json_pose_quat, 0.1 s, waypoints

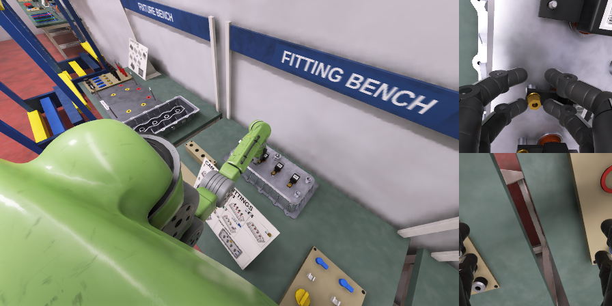R 147 -494 167, 0 0 -100, 42 91 0, 126, tips 18 -74 147, 18 74 147, -18 74 147, -18 -74 147. L 573 228 101, 14 -2 -99, 99 2 14, 16, tips 18 16 147, 18 -16 147, -18 -16 147, -18 17 147. Base. Head 38 53. Camera 90 45 812, 47 37 -80, 61 -79 0
{"right": {"position": [0.147, -0.494, 0.167], "rotation": [0.001, 0.217, 0.976, -0.002], "gripper": 0.126, "thumb": [0.018, -0.074, 0.147], "index": [0.018, 0.074, 0.147], "middle": [-0.018, 0.074, 0.147], "ring": [-0.018, -0.074, 0.147]}, "left": {"position": [0.573, 0.228, 0.101], "rotation": [0.056, 0.698, 0.712, 0.043], "gripper": 0.016, "thumb": [0.018, 0.016, 0.147], "index": [0.018, -0.016, 0.147], "middle": [-0.018, -0.016, 0.147], "ring": [-0.018, 0.017, 0.147]}, "base": [0.000, 0.000, 0.000], "head": [0.662, 0.925]}

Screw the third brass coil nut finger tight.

{"right": {"position": [0.147, -0.493, 0.168]}, "left": {"position": [0.573, 0.229, 0.118], "rotation": [0.055, 0.698, 0.713, 0.042], "gripper": 0.020, "thumb": [0.019, 0.019, 0.147], "index": [0.018, -0.019, 0.147], "middle": [-0.018, -0.019, 0.147], "ring": [-0.018, 0.018, 0.147]}, "head": [0.659, 0.924]}
